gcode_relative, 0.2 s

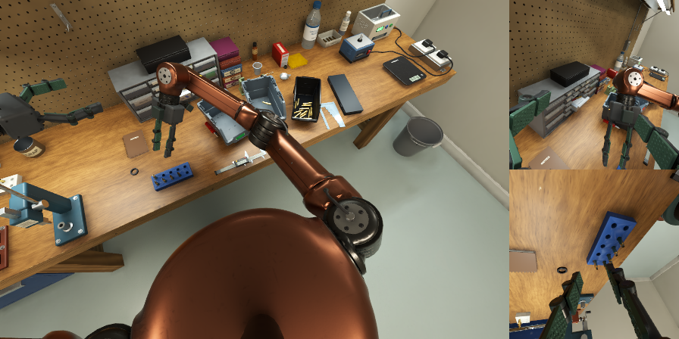R 615 93 122, -32 54 -78, -87 -50 1, 44. L 692 193 370, 48 -80 -36, -87 -50 -4, 138. Camera 92 -28 796, 38 -20 -90, -46 -89 0

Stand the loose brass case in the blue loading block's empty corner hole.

M2
